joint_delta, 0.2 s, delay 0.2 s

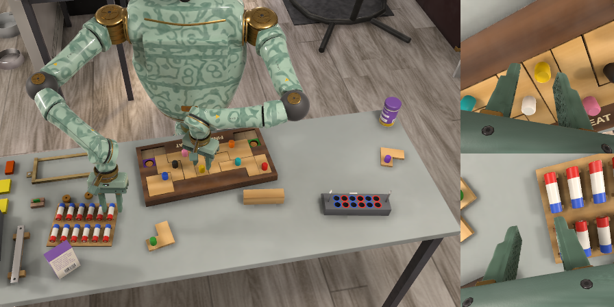R joints 84 40 -96 91 -135 81 33, 548 -212 972, 27 0 -96, 2 -100 1, 37. L joints 80 23 -98 112 104 -100 -82, 356 55 961, -1 1 -100, -40 -92 0, 37. Torso joints 410. Base. Camera 1363 161 2195, -65 -1 -76, -2 100 1

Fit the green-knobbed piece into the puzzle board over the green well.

R453399522388532333315500 L502694485620465527576500 B500500500
